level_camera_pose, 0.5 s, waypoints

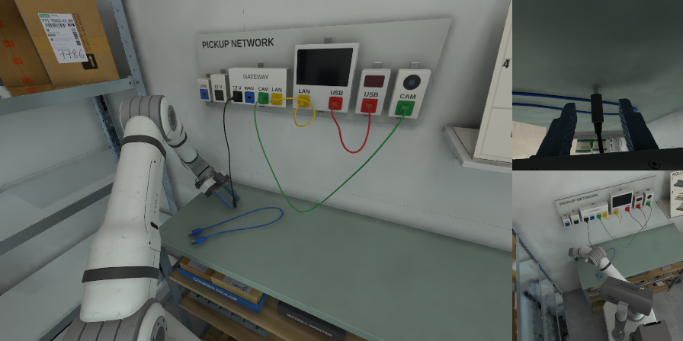R -106 518 685, 68 62 -39, 47 4 88, 43. Base. Camera 549, -2 49 87, 100 4 0
R473629421568562461547504588043 B500500500

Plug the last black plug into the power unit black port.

R473629421568563461547504588000
